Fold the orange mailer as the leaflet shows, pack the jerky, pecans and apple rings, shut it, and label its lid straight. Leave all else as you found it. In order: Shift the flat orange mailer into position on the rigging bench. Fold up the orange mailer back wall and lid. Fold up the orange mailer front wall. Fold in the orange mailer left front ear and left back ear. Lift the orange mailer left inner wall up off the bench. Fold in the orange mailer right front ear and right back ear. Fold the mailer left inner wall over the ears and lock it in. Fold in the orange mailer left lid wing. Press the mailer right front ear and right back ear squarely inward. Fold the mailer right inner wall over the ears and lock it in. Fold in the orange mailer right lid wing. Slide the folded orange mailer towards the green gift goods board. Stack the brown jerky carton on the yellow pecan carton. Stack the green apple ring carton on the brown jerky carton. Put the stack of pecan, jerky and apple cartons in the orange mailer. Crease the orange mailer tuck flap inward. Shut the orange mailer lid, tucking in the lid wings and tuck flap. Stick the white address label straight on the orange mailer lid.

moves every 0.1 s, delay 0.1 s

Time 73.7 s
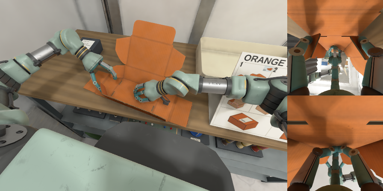C556 R495628339434569530434464434000t500501642i502509646m493505648e597571296 L464616352568567470504537593093t500572648i561465649m481489643e387577310 E519555

L508496496t500504500i506497499m494497501
L511496495
L513497494
L515498492500500501500
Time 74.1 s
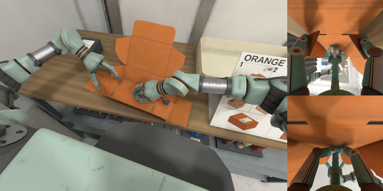C556 R495628339434569530434464434000t500501642i502509646m493505648e598571296 L466615352568567471504537593106t500578648i570463647m476487644e388577310 E519555

L517499491501501501500
L518499491501501501500i495499501
L518500491t500497500
L517500491i495498501
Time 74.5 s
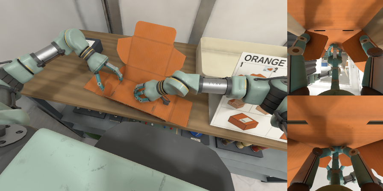C556 R495628339434569530434464434000t500501642i502509646m493505648e598571296 L471615349566569471503536593107t500578648i570463647m476486644e389578311 E519555

L518500491500500500500t500496501i494499502
L519500490t500496501
L515501492i494499502
Lt500499500
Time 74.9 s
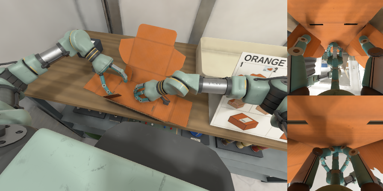C556 R495628339434569530434464434000t500501642i502509646m493505648e598571296 L477615347566570472503535593103t500575648i567463648m476486644e391580312 E519555

Lt500501500
Lt500502500i500499500
Lt500503500i501498500
Lt500504500i502498500
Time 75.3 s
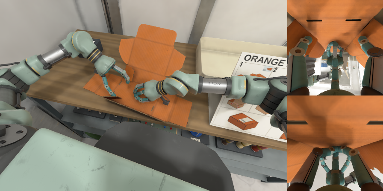C556 R495628339434569530434464434000t500501642i502509646m493505648e597572297 L479615346566570471503536593101t500574648i564463649m476486644e391581312 E519555

Lt500504499
Lt500504499i503499499
Lt500504499
Li504499498
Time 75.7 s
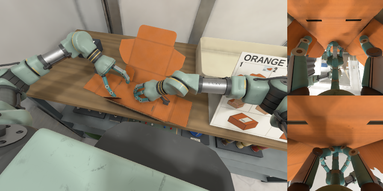C556 R495628339434569530434464434000t500501642i502509646m493505648e597572297 L479615346566569471503536593103t500577648i564462650m476486644e391581312 E519555

Lt500503499i504499498
Li504499498
hold
hold
Lt500501499i503498499
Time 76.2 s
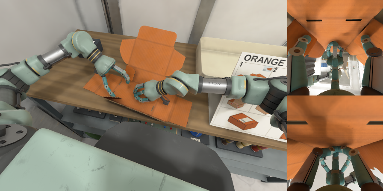C556 R495628339434569530434464434000t500501642i502509646m493505648e597572297 L479615346566569471503536593107t500580647i567463648m476486644e391581312 E519555

hold
hold
Lt500501500
Lt500500501i502499499
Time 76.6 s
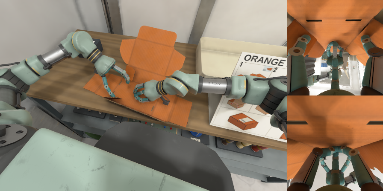C556 R495628339434569530434464434000t500501642i502509646m493505648e597572297 L479615346566569471503536593107t500580647i568462648m476486644e391581312 E519555

hold
Lt500499500
hold
Li501499500
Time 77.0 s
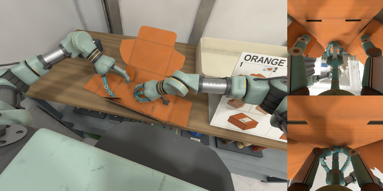C556 R495628339434569530434464434000t500501642i502509646m493505648e597572297 L479615346566569472503536593107t500579648i568462647m476486644e391581312 E519555

hold
hold
L493498503
L485498506499500499500
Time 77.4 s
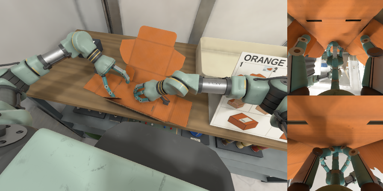C556 R495628339434569530434464434000t500501642i502509646m493505648e597572297 L479615346566569471503536593107t500579647i568462648m476486644e391581312 E519555

L478497509499500498500
L476497510498500497500i500500499
L475496511498500496500
L474496511498500496500t500497500i499500500m497498501
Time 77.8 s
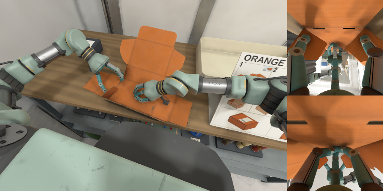C556 R495628339434569530434464434000t500501642i502509646m493505648e597572297 L471615349568567470504537593107t500579647i568462647m476486644e389578311 E519555

L473496511498500496500t500494500i498500500m488493502
L474496511498500496500t500492500i497501500m481488502
L483497507499500497500t500493499i495502499m476486501
Lt500493499i495502499m478487500
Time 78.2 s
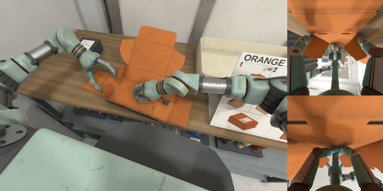C556 R495628339434569530434464434000t500501642i502509646m493505648e597572297 L461613354572562469506539592110t500571648i565463647m462478647e387576310 E519555

Li495502499
L500499499500500500500i495502500
Li496502500m497498500
hold
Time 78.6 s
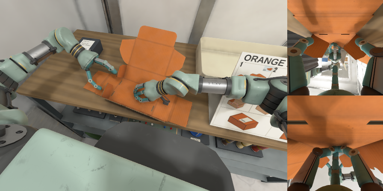C556 R495628339434569530434464434000t500501642i502509646m493505648e597571297 L460613354572562469506539592115t500565647i558466647m444468647e386576309 E519555

L498498500t500495500i497502500m504502500
L486496506501500502500t500488500i490506500m510506500
L472493512502500505500i490506500m510506500
L467492515500497507500t500493500i490506500m510506500
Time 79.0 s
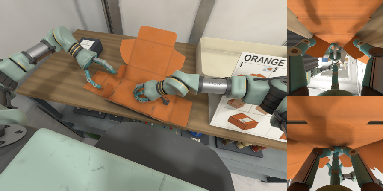C556 R495628339434569530434464434000t500501642i502509646m493505648e597571297 L457613356571563469506539592101t500557647i552470647m450471647e386575309 E519555

L470494512496494507500t500496500i490506500m510506500
L478498508491491507500t500497500i490506500m510506500
L484501506488488507500t500495500i490506500m510506500
L488502504487486507500t500493500i490506500m510506500
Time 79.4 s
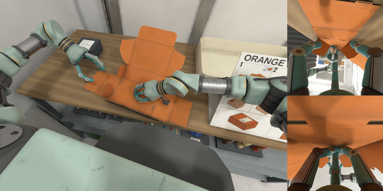C556 R495628339434569530434464434000t500501642i502509646m493505648e597572297 L446611360568567470495545589079t500552647i540477647m462478647e385571310 E519555

L488501504486485507500t500489500i490506500m509505500
L487501503486485507500t500488500i496503500m505503500
L488501503486485507500t500488500i495503500m504502500
L488502503486486507500t500497499i494503498m506503498
